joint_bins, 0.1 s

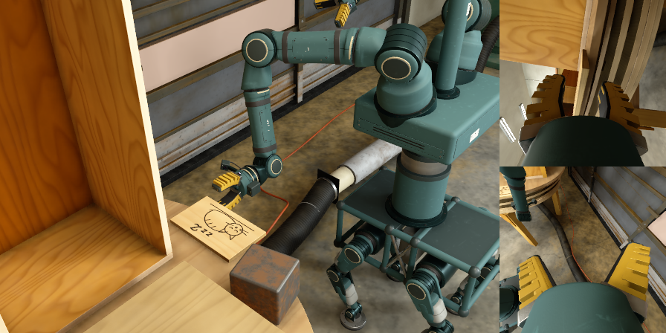R joints -2 22 -11 131 85 41 15, 489 -86 285, 38 78 -50, 92 -32 21, 87. L joints 20 81 -34 104 65 -81 108, 328 585 7, 0 100 0, 0 0 -100, 49. Torso joints 103. Camera -557 1348 923, 58 -58 -58, -73 -69 -4

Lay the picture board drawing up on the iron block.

128 128 128 128 128 128 128 254 130 128 125 126 124 130 128 140 128
